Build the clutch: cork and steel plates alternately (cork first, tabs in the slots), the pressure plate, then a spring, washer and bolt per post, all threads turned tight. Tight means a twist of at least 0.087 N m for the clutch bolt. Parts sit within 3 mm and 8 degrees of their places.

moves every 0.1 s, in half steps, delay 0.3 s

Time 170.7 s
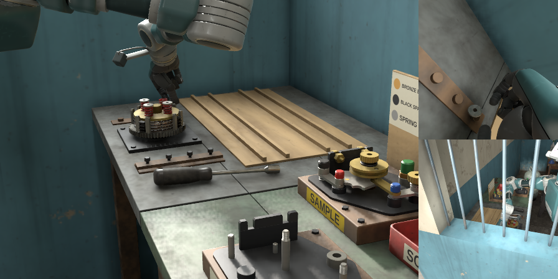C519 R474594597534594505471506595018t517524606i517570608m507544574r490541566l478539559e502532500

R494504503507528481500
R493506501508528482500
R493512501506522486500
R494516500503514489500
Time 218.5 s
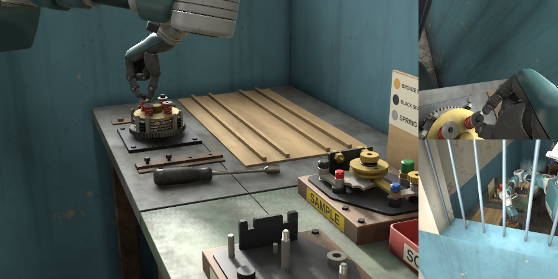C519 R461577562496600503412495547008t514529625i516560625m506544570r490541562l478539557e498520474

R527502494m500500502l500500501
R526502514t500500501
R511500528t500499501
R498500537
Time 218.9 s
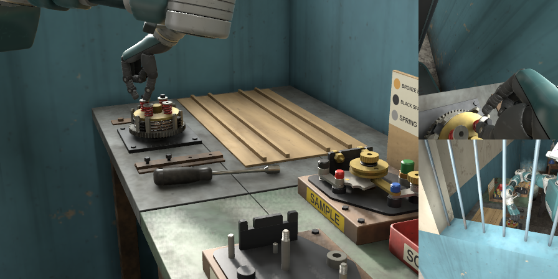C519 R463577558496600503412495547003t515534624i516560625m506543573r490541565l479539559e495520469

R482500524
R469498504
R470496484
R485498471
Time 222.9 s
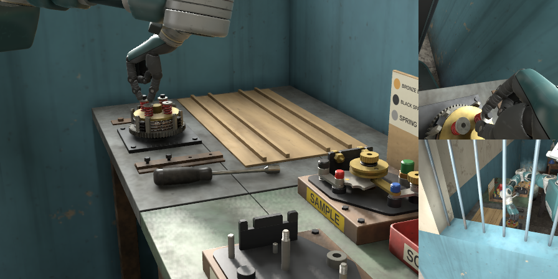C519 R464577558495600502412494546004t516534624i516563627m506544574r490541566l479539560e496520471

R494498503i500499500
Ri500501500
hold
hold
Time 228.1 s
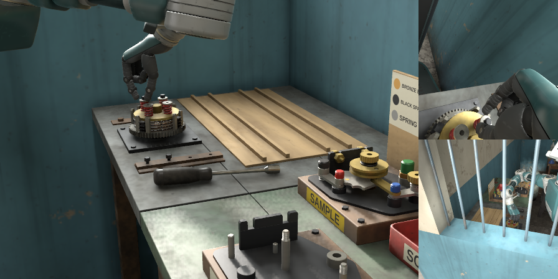C519 R463577558495600503412495547003t516533624i516560625m506544574r490541566l479539560e496519469

R497500527
hold
hold
hold
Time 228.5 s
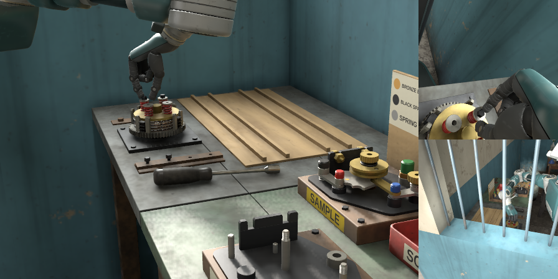C519 R464577563495600502412495547004t516534624i516561626m506544574r490541566l479539560e498520475

hold
hold
R482498500
R468498494
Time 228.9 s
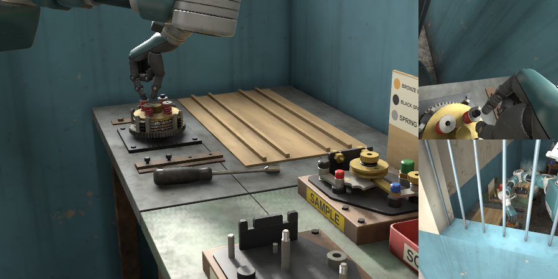C519 R464577563495600503412495547004t515533624i516560626m506544574r490541566l479539560e498520474

R473498482
R487500471
R507502472t505504500
R522502483t505505500
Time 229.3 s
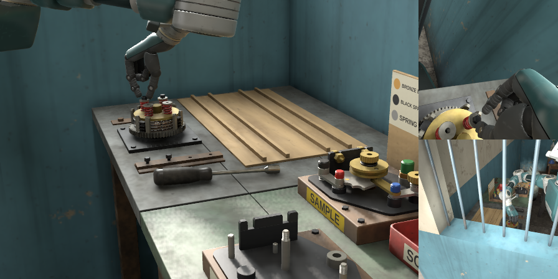C519 R461577562496600503412495547007t512530624i516560626m506544574r490541566l479539560e497520473

R528502504t501502500
R520500522
R505500533
R491500535t499499500e514496528
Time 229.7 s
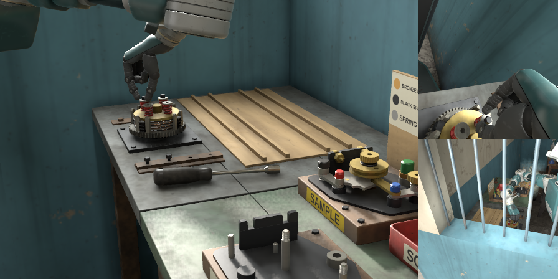C519 R463577558495600503412495547004t516534624i516561626m506544574r490541566l479539560e496520469

R472500514i500496499
R466498493i500499500
R477498475
R495500467t503502500i500501500
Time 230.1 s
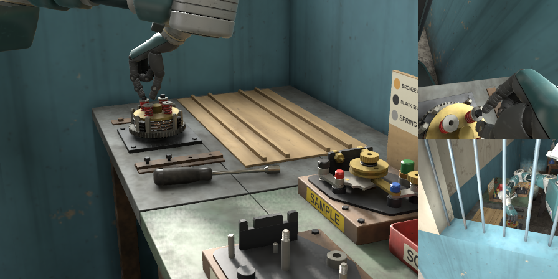C519 R463577563495600502412495547004t515533624i516560626m506544574r490541566l479539560e498520475

R511502474t506504500
R527504492t504504500
R526502514t501501500
R514500528
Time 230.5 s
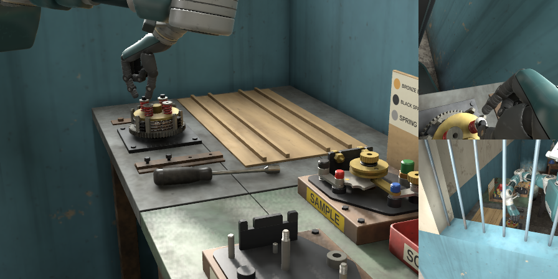C519 R461577558496600503412495547005t514532625i516560626m506544574r490541566l479539560e496519469

R498498534t499499500
R483500529i499495499
R468498507
R468498486i500499500
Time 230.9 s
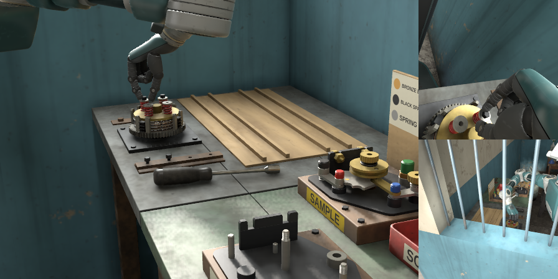C519 R464577561495600503412494547005t516534625i516564626m506544574r490541566l479539560e497520473

R485498471
R503500468t505503499
R518502478t509504500
R528502499t503502500
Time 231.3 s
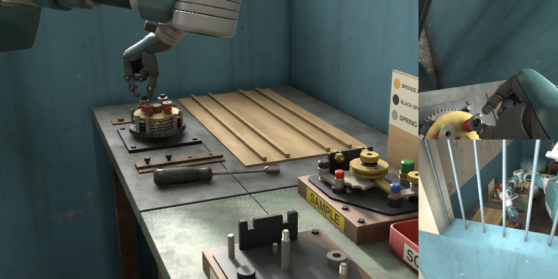C519 R460577562496600503412495547007t509530625i516560625m506544574r490541566l479539560e497520472

R520502520e509494516
R508500533t499500500
R493500534
R475502520i500496499
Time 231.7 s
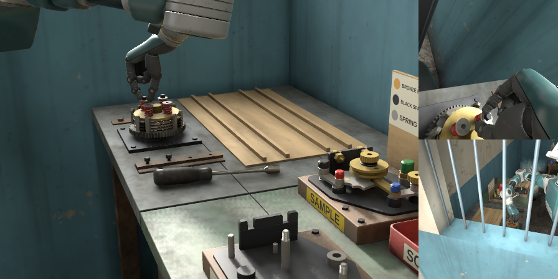C519 R464577558495600502412494547005t516534625i516563626m506544574r490541566l479539560e496519470

R466498495i500499500
R473498479
R492500470
R510502469
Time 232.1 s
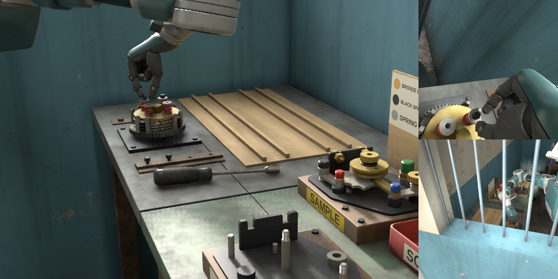C519 R462577563495600502412495547004t515533625i516560625m506544574r490541566l479539560e498520474

R522502486t506505499
R528500507t502501500
R512500522t500501500
R496500528t499499500
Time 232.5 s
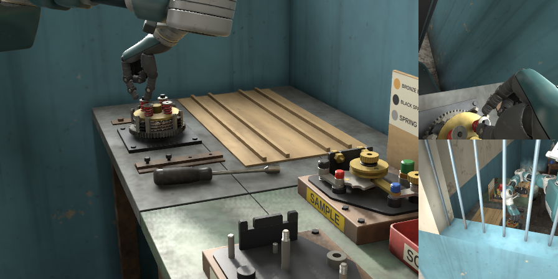C519 R462577558496600503412495547004t515533625i516560626m506544574r490541566l479539560e495519469

R493500522i499496498
Ri500497499
hold
Ri500501500
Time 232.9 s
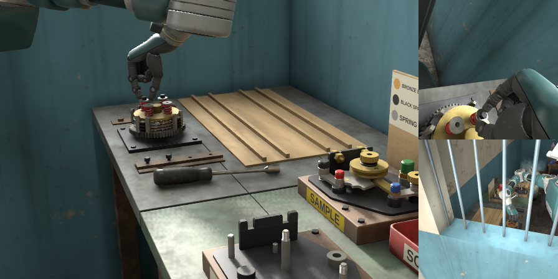C519 R463577561495600502412495547004t515534624i516561626m506544574r490541566l479539560e497520473

Ri500501500
hold
R497490497t500496500i499504500
R501472489
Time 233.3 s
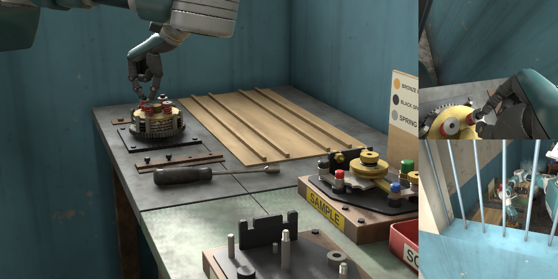C519 R463577562495600503412495547004t515533624i516560625m506544574r490541566l479539560e497520473

R508472464500496500500
R519490429500490500500e467480436
R528508405500484500500
R531516400500480500500i500501500
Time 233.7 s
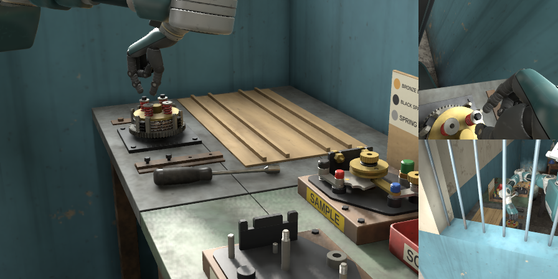C519 R464573558495600503411495546009t515529624i515563625m506544574r490541566l479539560e496518469

R531526400497478500500
R531534403497478500500
R529540407499480499500
R526544412499484499500
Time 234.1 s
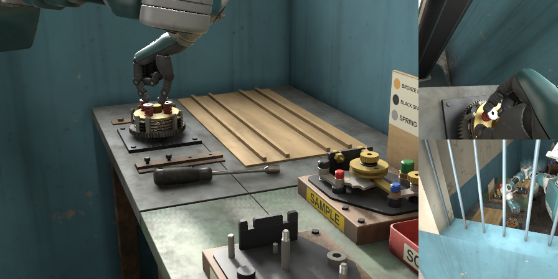C519 R471576537495600502406495534010t515529624i515564625m506544574r490541566l479539560e486515453

R519546429497490500500
R511544458
R504532483
R499514496
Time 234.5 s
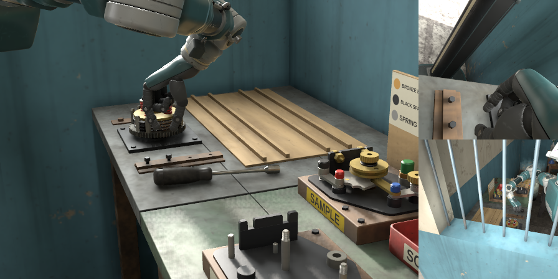C519 R477585519495600502403495523010t515529624i515564625m506544574r490541566l479539560e477514445

hold
hold
R497512497
R497526494
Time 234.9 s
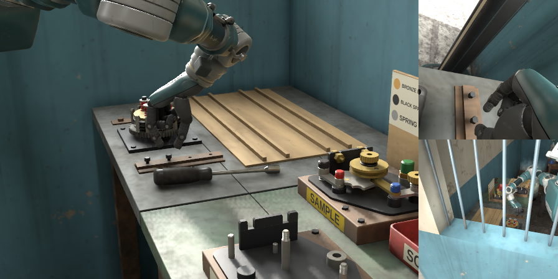C519 R477590516495600501403495522010t515529624i515564625m506544574r490541566l479539560e477515445

R497526494
R497518497
R497510500501500499500
hold
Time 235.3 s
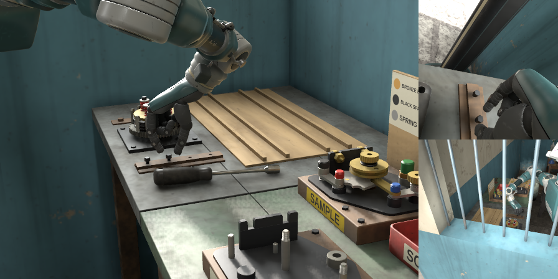C519 R477594515495600501403495522010t515529624i515564625m506544574r490541566l479539560e477516445

hold
hold
Rt500505500i500497500
hold
Ri500496500
